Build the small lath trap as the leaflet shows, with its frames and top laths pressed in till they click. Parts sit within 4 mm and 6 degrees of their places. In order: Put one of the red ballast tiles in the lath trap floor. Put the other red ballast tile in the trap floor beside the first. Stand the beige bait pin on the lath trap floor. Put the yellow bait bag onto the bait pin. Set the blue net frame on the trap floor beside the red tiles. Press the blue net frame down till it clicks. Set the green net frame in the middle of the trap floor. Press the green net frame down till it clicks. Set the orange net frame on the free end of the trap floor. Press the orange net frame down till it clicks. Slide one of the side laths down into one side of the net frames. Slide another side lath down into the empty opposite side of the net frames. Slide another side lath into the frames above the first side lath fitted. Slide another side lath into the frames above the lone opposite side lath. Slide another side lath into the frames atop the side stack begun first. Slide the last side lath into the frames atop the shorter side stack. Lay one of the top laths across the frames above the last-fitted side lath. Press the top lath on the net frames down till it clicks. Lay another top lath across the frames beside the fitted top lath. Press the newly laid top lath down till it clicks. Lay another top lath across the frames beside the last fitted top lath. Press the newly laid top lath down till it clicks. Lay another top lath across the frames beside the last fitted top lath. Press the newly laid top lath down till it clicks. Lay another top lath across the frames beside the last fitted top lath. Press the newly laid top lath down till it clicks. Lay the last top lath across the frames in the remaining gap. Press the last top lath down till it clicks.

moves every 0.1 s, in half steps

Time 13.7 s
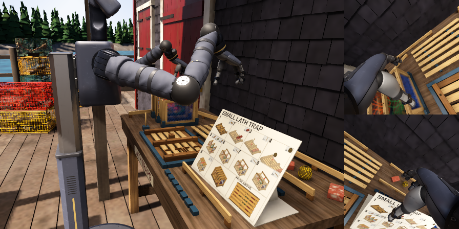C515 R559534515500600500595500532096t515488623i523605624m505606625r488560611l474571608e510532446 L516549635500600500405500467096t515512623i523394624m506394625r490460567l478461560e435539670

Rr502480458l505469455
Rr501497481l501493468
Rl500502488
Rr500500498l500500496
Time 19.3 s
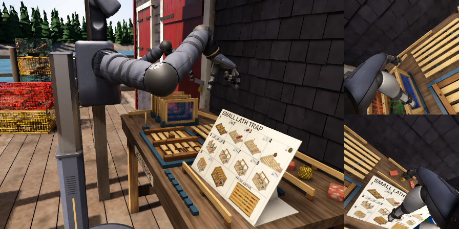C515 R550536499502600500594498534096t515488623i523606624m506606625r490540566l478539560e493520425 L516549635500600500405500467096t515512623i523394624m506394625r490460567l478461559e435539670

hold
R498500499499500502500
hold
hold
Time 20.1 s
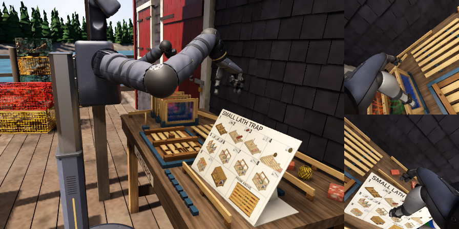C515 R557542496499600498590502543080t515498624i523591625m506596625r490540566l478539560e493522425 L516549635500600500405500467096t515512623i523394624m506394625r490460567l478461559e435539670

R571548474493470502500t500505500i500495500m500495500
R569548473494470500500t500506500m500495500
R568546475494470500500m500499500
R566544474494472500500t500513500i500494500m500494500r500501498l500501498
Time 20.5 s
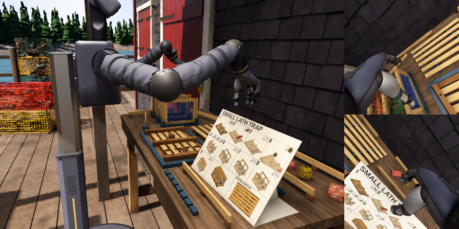C515 R572552490498600493578506562066t515506624i524586625m506589625r490540566l478539560e497525429 L516549635500600500405500467096t515512623i523394624m506394625r490460567l478461559e435539670

R554538479494476498500t500503500i500498500m500498500r500501500l501500500
R539528484496482499500t500511499i500495500m500493499r500500499l501500499
R520514492498490499500t500495500i500503500m501500500r500500501l500500501
Rm500501500
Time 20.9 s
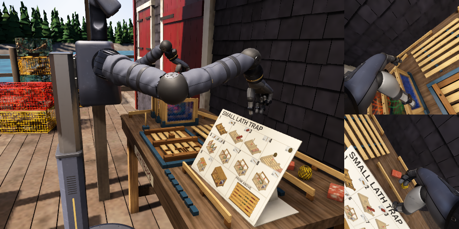C515 R581559486499599490569508572053t515515624i524582625m506583625r490540565l479539559e501528433 L517549635500600500405500467096t515512623i523394624m506394625r490460567l478461559e435539670

hold
R498498499
hold
Re499482496
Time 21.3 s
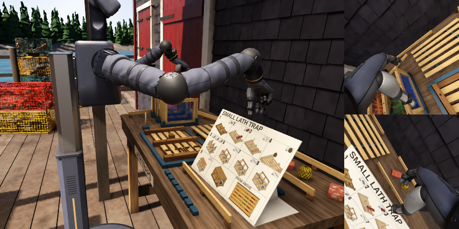C515 R581558486500599490569508572063t515508624i524586625m506586625r490540566l478539560e501528433 L516549635500600500405500467096t515512623i523394624m506394625r490460567l478461559e435539670

Re498472493
Re498468493
R500498500e496464492
R500498500e498468495
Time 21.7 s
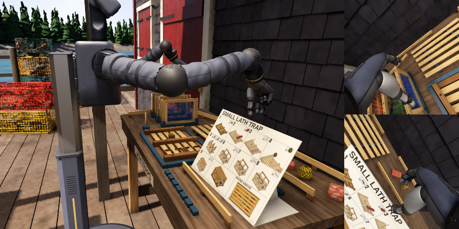C515 R581558486500599490569508572063t515508624i524586625m506586625r490540566l478539560e500521431 L516549635500600500405500467096t515512623i523394624m506394625r490460567l478461559e435539670

Re497470497 Le500498500
Re497470497 Le500502500
Re498472499
Re496472499
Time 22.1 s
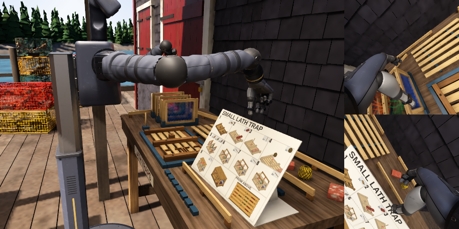C515 R581558486500599490569508572063t515508624i524586625m506586625r490540566l478539560e500514431 L516549635500600500405500467096t515512623i523394624m506394625r490460567l478461559e435539670

Re499468502
Re497468501
Re497472501
Re499470504
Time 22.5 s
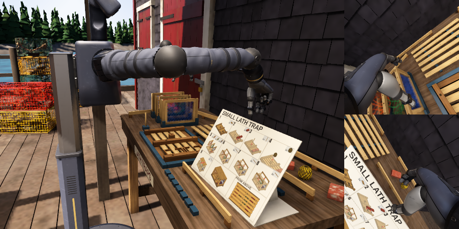C515 R581558486500599490569507572063t515508624i524586625m506586625r490540566l478539560e499508431 L516549635500600500405500467096t515512623i523394624m506394625r490460567l478461559e435539670

Re500466506
Re498466506
Re499466508
Re500464511
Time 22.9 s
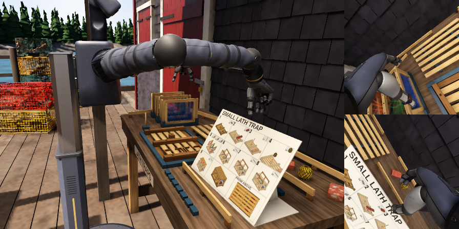C515 R581558486500599490569507572063t515508624i524586625m506586625r490540566l478539560e499500432 L516549635500600500405500467096t515512623i523394624m506394625r490460567l478461559e436539670

hold
hold
hold
hold
B501500501
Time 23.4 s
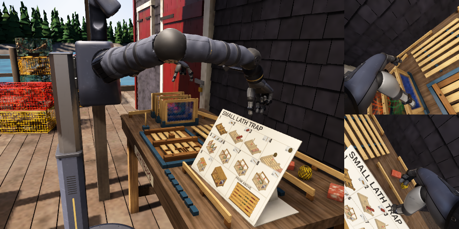C515 R581558486500599490569508572063t515508624i524586625m506586625r490540566l478539560e499498433 L516549635500600500405500467096t515512623i523394624m506394625r490460567l478461559e435539670

B509500504
B523500508
B538500513
B549501518
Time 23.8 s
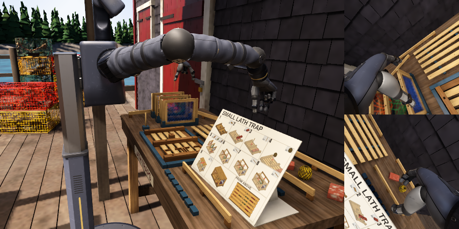C515 R589557492501600490568507573063t515508624i524586625m506586625r490540566l478539560e509498438 L521548640501600500406501465096t515512623i523394624m506394625r490460567l478461559e441539674

B554501521
B554501519
B549501516
B540501514
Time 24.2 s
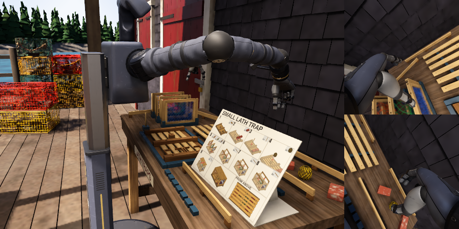C515 R616559513500599490563508577063t515508624i524586625m506586625r490540566l478539560e537498453 L539550656500600499408499460096t515512623i523394624m506394625r490460567l478461559e455539684

B527500509
B512500503
hold
hold
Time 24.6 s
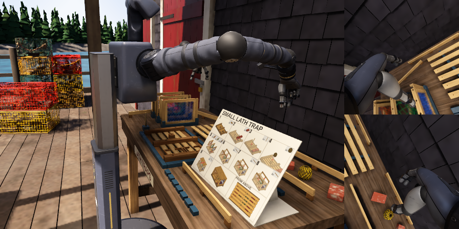C515 R623559519500599490562508578063t515508624i524586625m506586625r490540566l478539560e545498457 L544550661500600499409499458096t515512623i523394624m506394625r490460567l478461559e459539687

hold
hold
hold
hold
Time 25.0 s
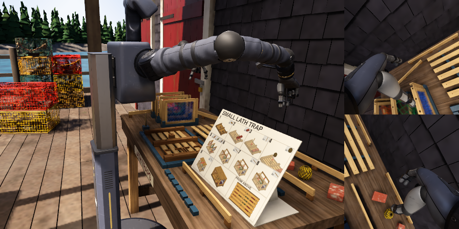C515 R622558518501599490562508578063t515508624i524586625m506586625r490540566l478539560e545498457 L543549660500600500409500458096t515512623i523394624m506394625r490460567l478461559e459539687

hold
hold
hold
R514514498498490499500
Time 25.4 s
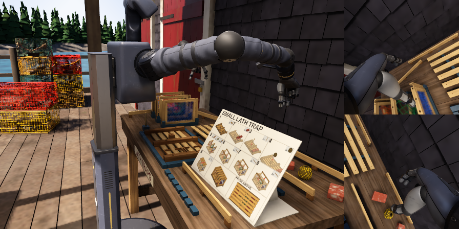C515 R622558518501599490562507578063t515508624i524586625m506586625r490540566l478539560e545498457 L543549660500600500409500458096t515512623i523394624m506394625r490460567l478461559e459539687

R528534496498480499500e523530517
R536562494496476500500
R535584492496478500500
R525594494498484499500
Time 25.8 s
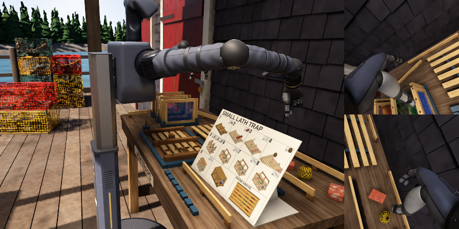C515 R629571517503599487548510587063t515508624i524586625m506586625r490540566l478539560e551505463 L543549660500600500409500458096t515512623i523394624m506394625r490460567l478461559e459539687

R512600497499490497500
R507602499499494497500e517542521
R505602498e516542523
R503604497e515548525
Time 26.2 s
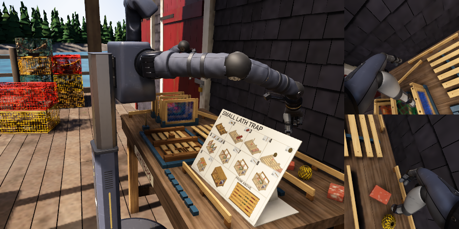C515 R631593516504599487543510589063t515508624i524586625m506586625r490540566l478539560e555515468 L543549660500600500409500458096t515512623i523394624m506394625r490460567l478461559e459539687

R503602499500498500500e511554525
R502590501e510552527
R500576500e507546523
R498554499
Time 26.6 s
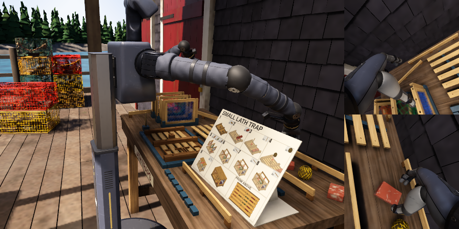C515 R632613516504599487543510590063t515508624i524586625m506586625r490540566l478539560e557526473 L543549660500600500409500458096t515512623i523394624m506394625r490460567l478461559e459539687

R500532500
R500514500
hold
hold
